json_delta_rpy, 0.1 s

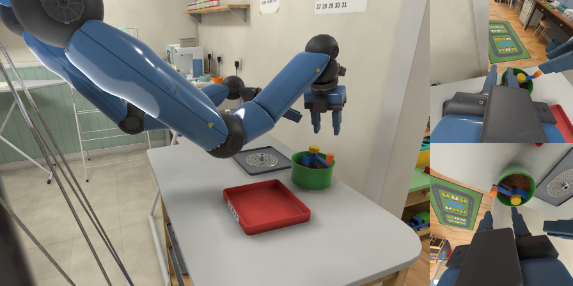R 687 -269 196, 31 0 -95, -30 95 -9, 43. L 719 -135 193, 71 -57 -42, -63 -78 0, 22. Base. Camera -9 -698 476, 54 75 -39, 81 -59 -2

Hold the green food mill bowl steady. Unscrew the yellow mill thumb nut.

{}
